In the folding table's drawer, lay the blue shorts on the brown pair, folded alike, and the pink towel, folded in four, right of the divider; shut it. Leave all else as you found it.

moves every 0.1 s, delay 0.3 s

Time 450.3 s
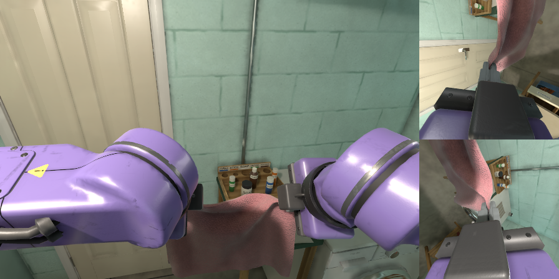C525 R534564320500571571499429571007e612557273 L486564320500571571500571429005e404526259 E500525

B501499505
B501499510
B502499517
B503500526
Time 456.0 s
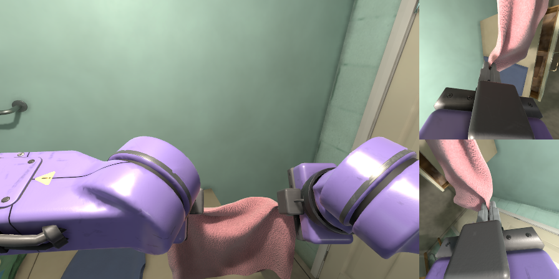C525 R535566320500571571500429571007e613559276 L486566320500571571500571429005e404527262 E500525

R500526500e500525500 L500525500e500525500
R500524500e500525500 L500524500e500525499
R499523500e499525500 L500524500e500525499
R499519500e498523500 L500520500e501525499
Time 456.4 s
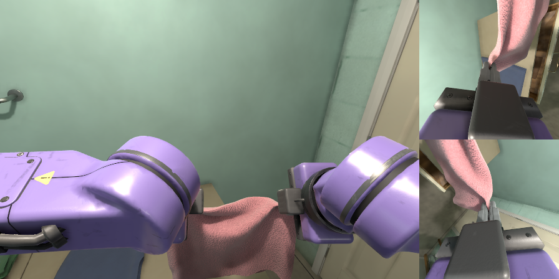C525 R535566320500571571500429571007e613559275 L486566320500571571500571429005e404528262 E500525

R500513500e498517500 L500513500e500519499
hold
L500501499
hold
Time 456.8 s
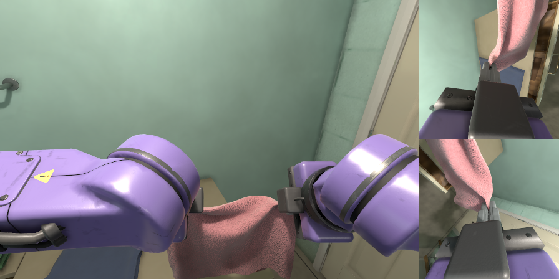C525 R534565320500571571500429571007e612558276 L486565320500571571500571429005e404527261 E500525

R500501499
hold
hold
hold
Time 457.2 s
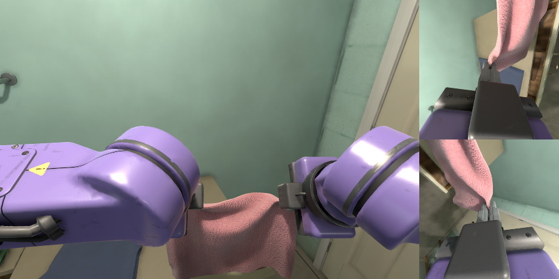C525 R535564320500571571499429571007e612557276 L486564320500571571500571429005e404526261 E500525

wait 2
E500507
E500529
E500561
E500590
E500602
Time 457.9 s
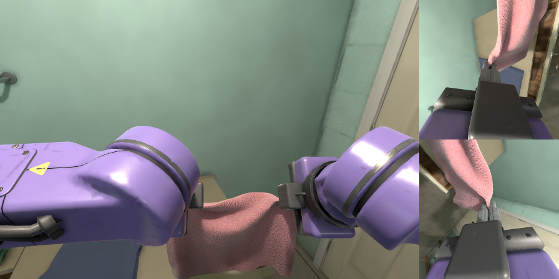C527 R535563320500571571500429571007e612556276 L486563320500571571500571429005e404525261 E500527

E500592
E500562
hold
hold
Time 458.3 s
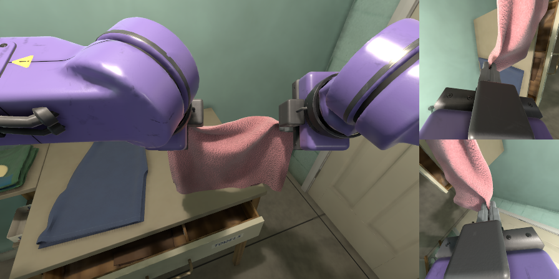C549 R535555324500571571500429571007e612548279 L486555324500571571500571429005e404517265 E500548

hold
hold
hold
hold
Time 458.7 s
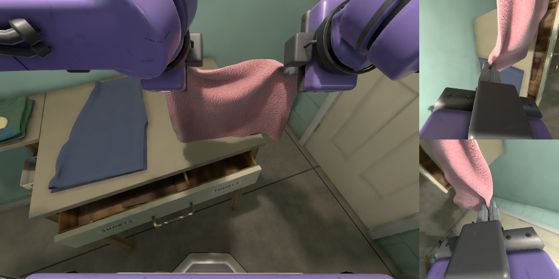C555 R535552326500571571500429571007e612545281 L486552326500571571500571429005e404515267 E500555

R495503513500499500500 L496503511500498500500
R491506526501497500500 L492506521501497500500
R488509536501496500500 L489509530501496500500
R488509539501496500500e488518520 L487509533501496500500
R488509538501496500500e488520520 L487509532501495500500
R488508537501496500500e486520520 L488508530501495500500
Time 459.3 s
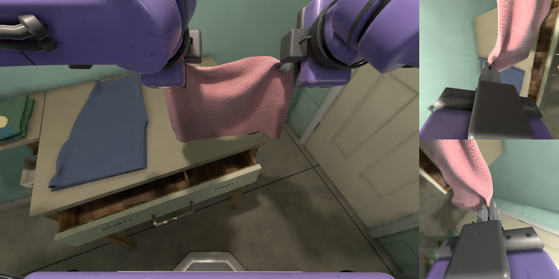C555 R533554331498570571498429570007e610548285 L484554330498570571501571430005e404516269 E500555

R488508537501495500500e486519518 L489508530501496499500
R488508538501496500500e486519517 L488508531501496499500
R487508538502496501500 L488509531501496500500
R487508538502496501500 L487509531501495500500e502510513
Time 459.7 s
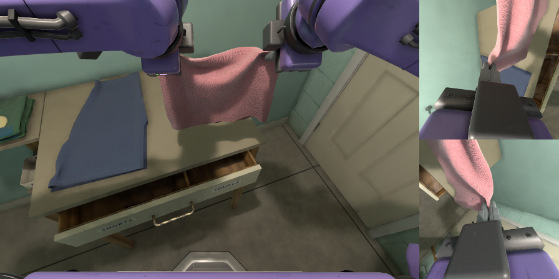C555 R528557344495570571495429570007e605555292 L480557341494570571505571430005e404518273 E500555

R487508538502495500500 L488508530502495500500e502510514
R488508537501495500500 L489508530502496500500
R488508538501496500500 L489508531502496500500
R488508538502496501500e483511511 L488508531501496500500
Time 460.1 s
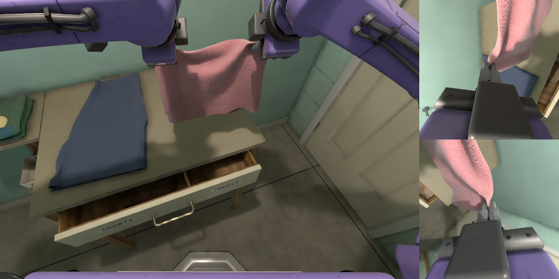C555 R524560357491569572492428569007e600560297 L476560352491570571508572431005e405522277 E500555

R488508538502496501500e482512511 L488508531501495500500
R487508537502495500500e482512510 L488508531501496500500
R488507537502496500500e480510510 L488509531501496500500
R487508537502496500500e480508509 L488509530501496500500
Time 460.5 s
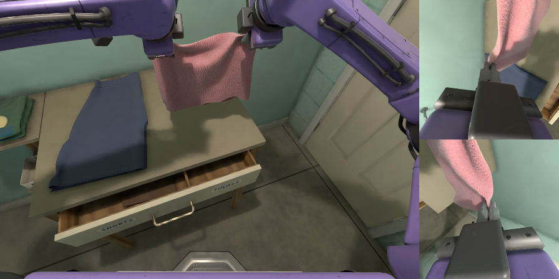C555 R520563371488569571488427568007e594564301 L472563363487569572511573432005e406524282 E500555

R487508537502496501500e479507509 L488509529502495500500
R487510537501496501500e477506509 L489510529502495500500
R488512536502495501500e480507507 L489513527502496500500
R488515534502495500500e480508506 L489517526502496500500
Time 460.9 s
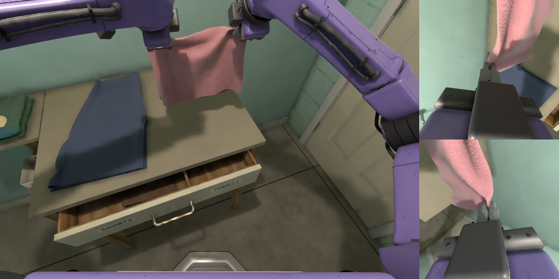C555 R516566384484568572485427566007e586566304 L467566374483568571515573433005e409527286 E500555

R488519532502495500500 L489520524502496500500
R487521530502496500500 L489521522502495500500
R487523529502496501500 L489523521502495500500
R487524529502495501500 L490523521502495500500
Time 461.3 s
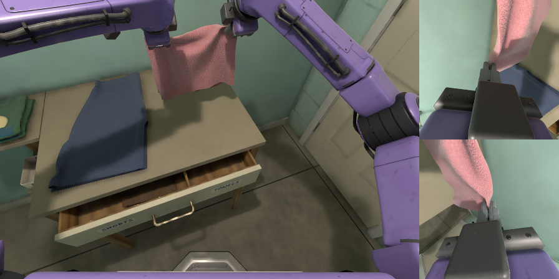C555 R511571396480567571482426565007e579569307 L463571383480567572518575436005e411531290 E500555

R487524530502495501500e477508504 L490524521502495500500e507515512
R488522528502495501500e475506504 L490522520501496500500
R491515519e481506502 L493516514501497500500
R495506509e491502501
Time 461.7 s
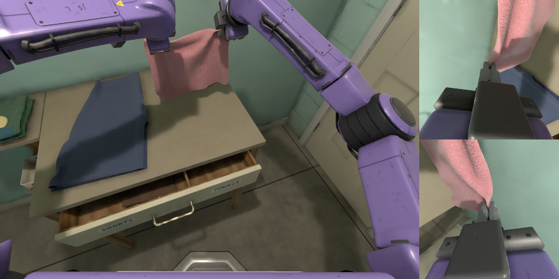C555 R507579407476566571479425562007e571571308 L460579391475565572521576438005e414535294 E500555

hold
R501498499
R501499500501500500500
hold
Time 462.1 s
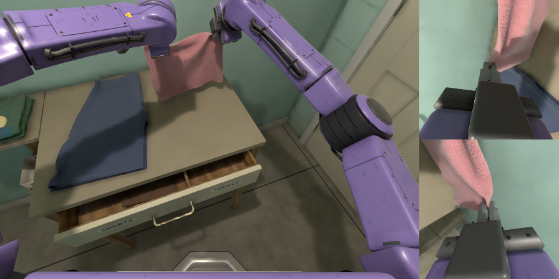C555 R504584413473565571477424561007e567572308 L458584395473565571523576439005e415538296 E500555

hold
hold
R500499499
hold
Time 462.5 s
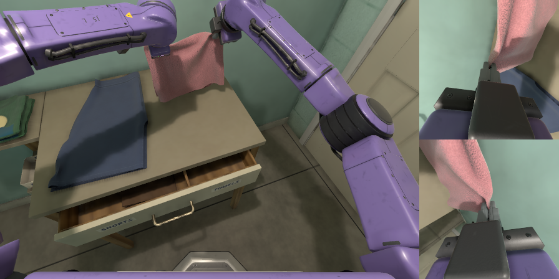C555 R504584413473564571477424560007e566572309 L457584396473565571523576440005e415538296 E500555

hold
R502508494 L502508494
R504516488 L504516488
R507523483 L506523483
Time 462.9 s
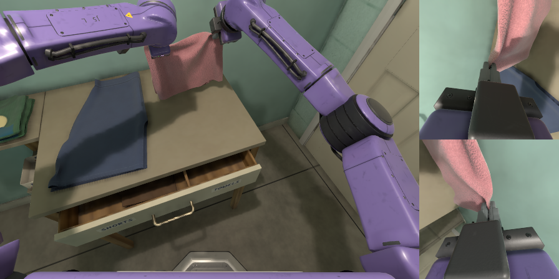C555 R504584413473564572477424560007e566572309 L457584396473565571523576440005e415538296 E500555

R507524481e524519495 L507524482
R507524481 L507524481
R507523480 L507523480
R508522480 L507522480e497502500
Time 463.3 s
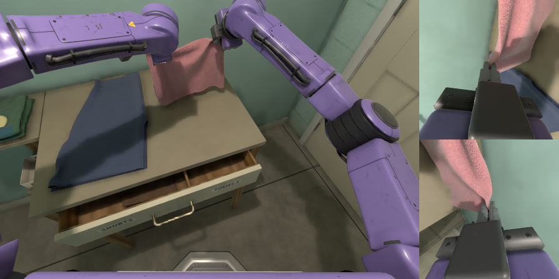C555 R505589409473564572477423560007e574577308 L459589392473564572523577440005e414537296 E500555

R508521479 L508521479e498503501
R508521478 L508521478
R508521478 L508521478
R508521478e519514490 L508521478
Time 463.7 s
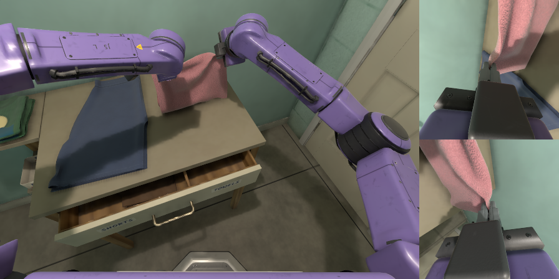C555 R509599401473564572477423560007e582583305 L462599384473564571523576440005e413538296 E500555

R508521479e518515489 L508520478
R507521478 L508521478
R508521479 L508521479
R508520478 L508521479
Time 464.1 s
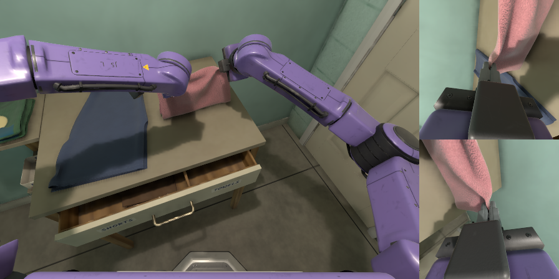C555 R511605395473564572477423560007e589588301 L464605377473564572523577440005e414538296 E500555

R508521478 L508520478e505504504
R508521478 L508520478
R508521479 L508521478
R508521479e515511486 L508521479
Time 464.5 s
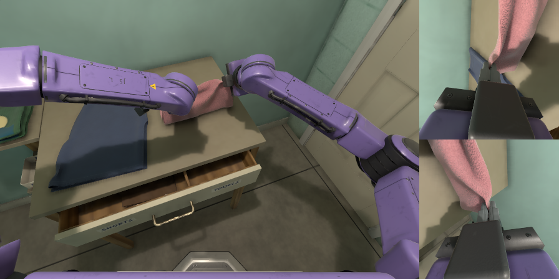C555 R514613386473564572477423560007e596591297 L467613369473564571523576440005e416539297 E500555

R508521478e514512486 L508521478
R508521478 L508520478
R508521479 L508521478
R508521479 L508521478
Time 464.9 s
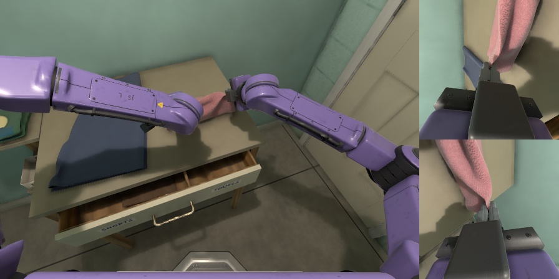C555 R517620380473564572477423560007e601595293 L470620362473564571523576440005e419540299 E500555

R508521479 L508521479e513507507
R508521478 L508521479e513508507
R508521478 L508521478e514509507
R508520478 L508520478e515508506
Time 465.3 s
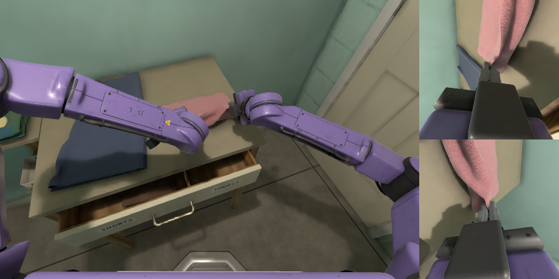C555 R520628371473564572477423560007e606597288 L473628354473564571523576440005e423541301 E500555

R508518478 L509519477e516506505
R508516476 L509515476e517506504
R509513475 L509513475e517505504
R510511473 L510510473e518503503
